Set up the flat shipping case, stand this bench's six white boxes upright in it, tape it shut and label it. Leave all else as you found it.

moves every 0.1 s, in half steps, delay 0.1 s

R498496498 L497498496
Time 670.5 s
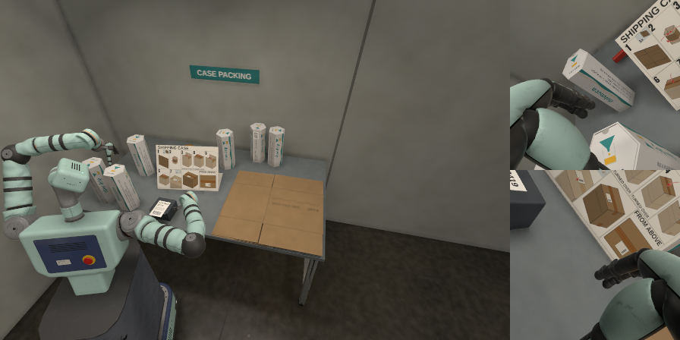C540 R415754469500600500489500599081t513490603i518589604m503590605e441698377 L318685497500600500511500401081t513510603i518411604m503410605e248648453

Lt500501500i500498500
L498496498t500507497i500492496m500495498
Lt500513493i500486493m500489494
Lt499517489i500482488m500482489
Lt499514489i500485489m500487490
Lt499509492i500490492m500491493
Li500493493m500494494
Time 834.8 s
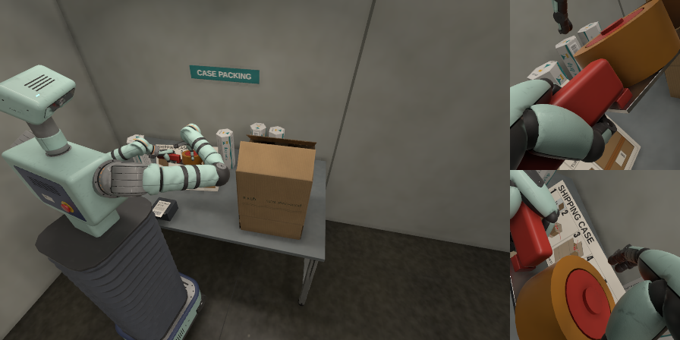C540 R416685507499600500468500595081t513471591i518609590m504611591e464650423 L390704510538592487435516425000t528450583i516469568m505472564e288686480

Ri500501500 Lt497482485m500490479
R498496498 Lm500490479
Lt497482486i500494473
R498480498 Lt496483486i500494474m500490479
R497450496 Lt496483487m500490478
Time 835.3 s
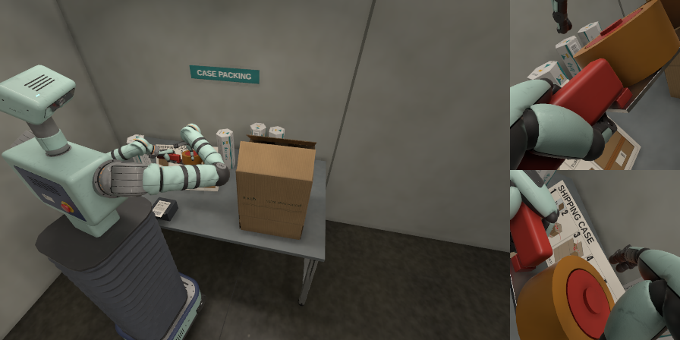C540 R416684507499600500468500595081t513469589i518610590m504611591e464649424 L390704510538592487435516425000t529450585i516469568m505472564e288686480

R507436493 Lt497483488
R524442489
R541452482 Lt497483489i501494474
R555464478 Lt497484489
R547476481 Lt497484490
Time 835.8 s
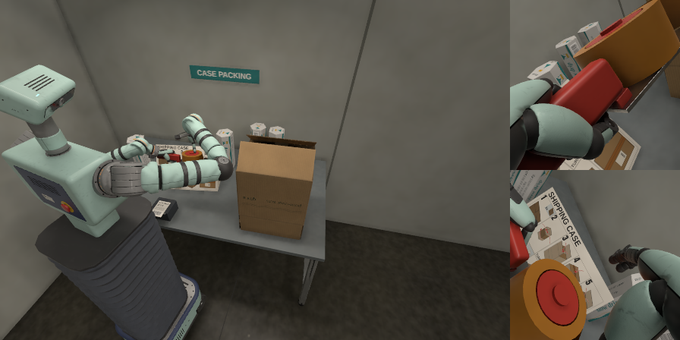C540 R424670504499600500468500595081t513469589i518610590m504611591e469640419 L390704510538592487435516425000t530450587i517469569m504472564e288686480

R522488490 Lt497484491m501490477
hold
Lt497484491
hold
Li500494473
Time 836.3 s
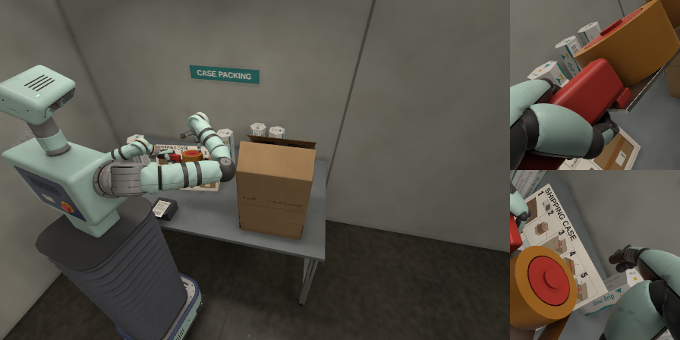C540 R428669503499600500468500595081t513469589i518610590m504611591e470639418 L390704510538592487435516425000t530452589i517469569m505473564e288686480

R497496496 Li500494474
R495496495 Lt497483489i500494473
Li501494474
Lt497483488i501494473m500490477
R498496498 Li501494474
Li500494473
R496494499502502502500 L496490499502500498500i500494474m500490476
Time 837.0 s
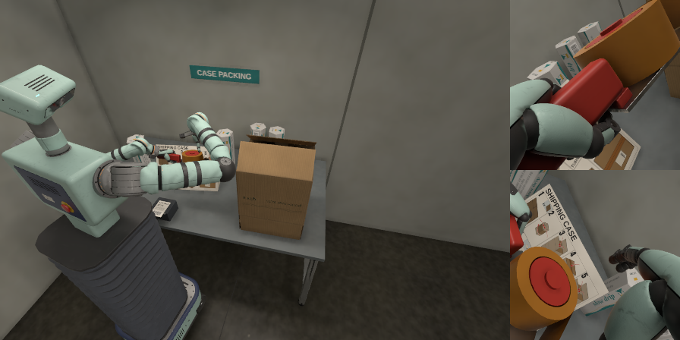C540 R427669502499600500468500595081t513469589i518610590m504611591e470639418 L390704510538592487435516425000t531451589i517469568m505473564e288686480

R484482503506508511500 L491466508512508500500t497483488i500494473
R471470509512516518500 L485440517523518504500i500494474
R463466511514520522500 L479428520525522505500i500494473
R463464511515520524500 L479426520525522505500t497483487i500494474
R463466511515520524500 L482428522525522505500
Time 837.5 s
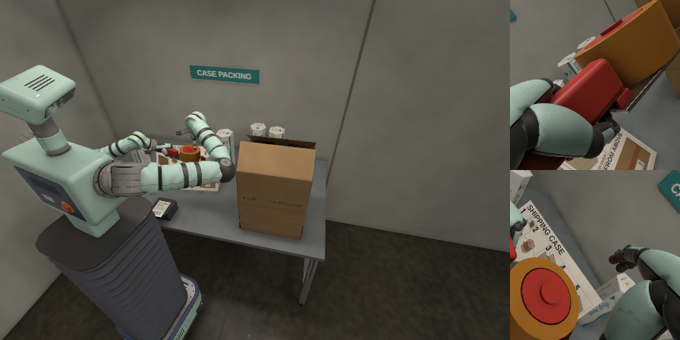C540 R421663505486599509481488597081t513469589i518610590m504611591e470641418 L387692514532595498425524438000t531451589i516469568m505473564e285677489

R465466511515520526500 L482428522525522505500i501494474
R465466511515520526500 L481428520527522505500
R465466511515520524500 L481430520527520505500
R465466511515520524500 L481430520525520503500
R463468511515520524500 L481428520523522504500
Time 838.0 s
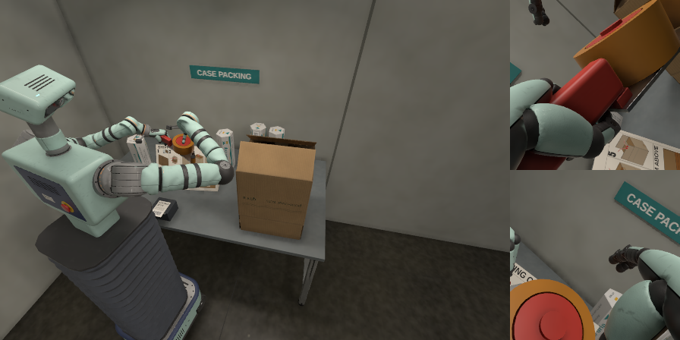C540 R411654510467590527504473596081t513469589i518610590m504611591e467645420 L382674521527595517413531462000t531451589i517469568m505473564e280663499

R463468511517520523500 L481430520525522505500
R463468511517520523500 L481430520525522505500
R463468511515520524500 L481430520523520506500
R463468511515520524500 L481430520525520503500t496482487
R463468509515520524500 L481432518525522503500
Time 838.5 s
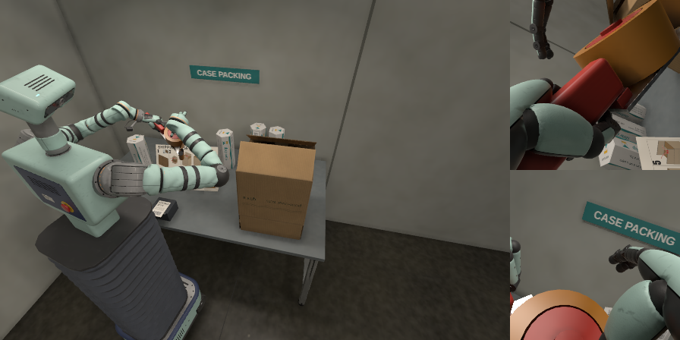C540 R401645514455576546530464588081t513469589i518610590m504611591e460654426 L377656528525590535405530490000t531451589i517469568m505473564e275648505

R463468509515520524500 L481432518523522506500i500494474
R463468511517520523500 L481430520523520506500t496482486
R463468511517520523500 L481432520525520505500
R463468509515520524500 L481432520525522505500
R463466509515520524500 L481432520523520506500e497472505
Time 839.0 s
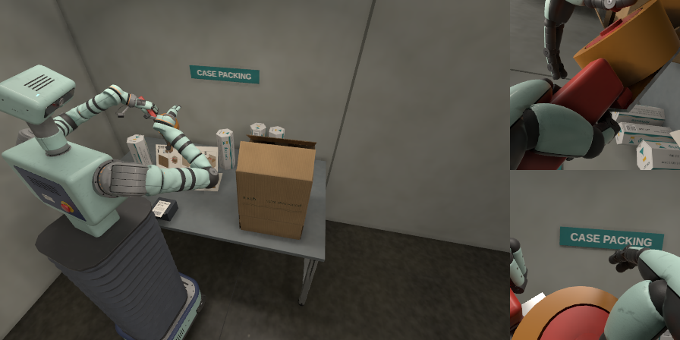C540 R391637518450557565554462575081t513469589i518610590m504611591e446664434 L372638534528581551404522518000t531451589i517469568m505473564e272636508

R463468511515522524500 L481432518523520506500
R465470511514520522500 L481432518525522505500
R478480504508512513500 L481432520525522505500
L483432519523520506500
L485432517523520506500
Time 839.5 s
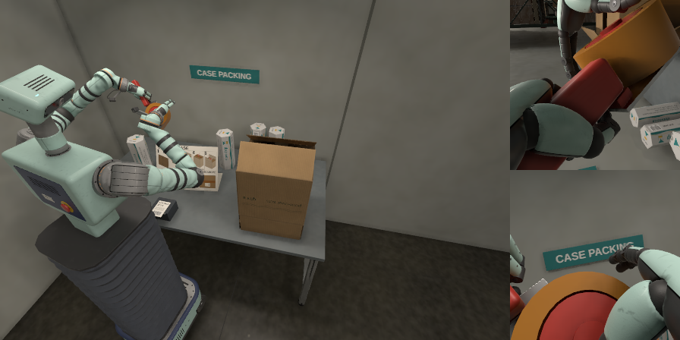C540 R383630522452542577571466562081t513469589i518610590m504611591e433669440 L367620541535569564409508541000t531451588i516469568m505473564e272627509

R505498495502500500500 L485432517525520505500
L483432517526522507500
L483432519526522507500
L481432520525520505500
R499496496 L481432520523520506500t497482486
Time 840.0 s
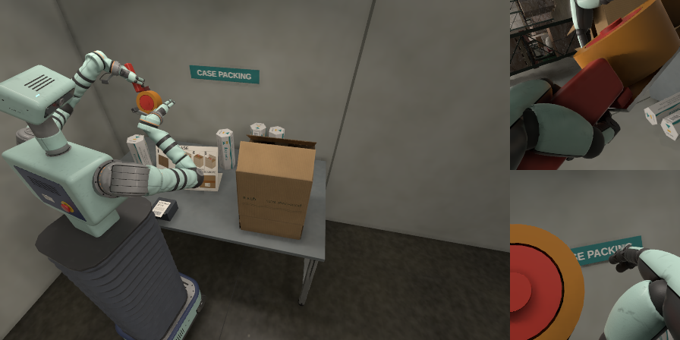C540 R384630522453541578571466562081t513469589i518610590m504611591e433669440 L363602548545554571420489559000t531451588i516469568m505473564e275619510

L481432520524520508500
L483434517526520507500
L483434517526520507500i501494474
L485436517523520506500m499489476
L491458508515512503500
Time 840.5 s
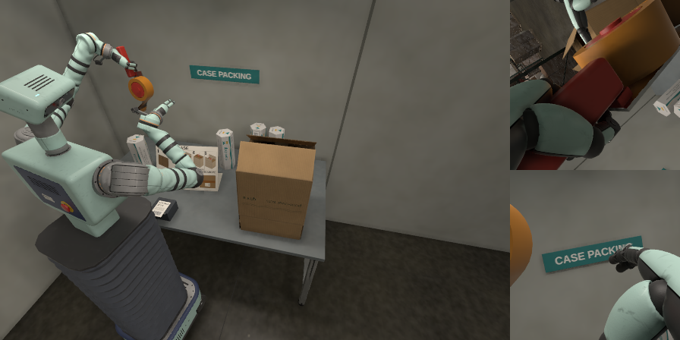C540 R383630522453541578571466562081t513469589i518610590m504611591e433669440 L357584555557540572435468569000t531451588i517470568m505473564e281608510

hold
hold
hold
L499496496498498500500
hold
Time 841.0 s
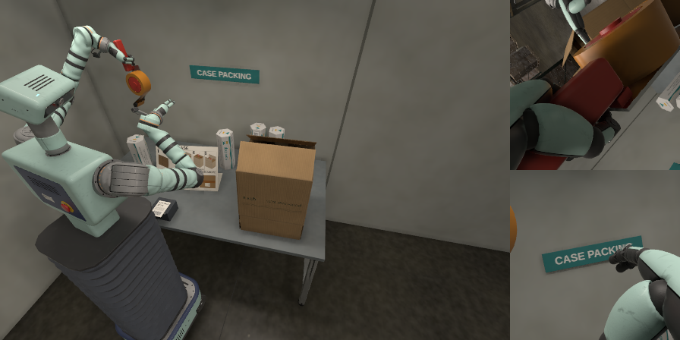C540 R383630522452541578571466562081t513469589i518610590m504611591e433669440 L357581556559537572438464569000t531451588i517470568m504473563e282607510

R503496493
R505496493
hold
Lm500489476
L501494494i500494474
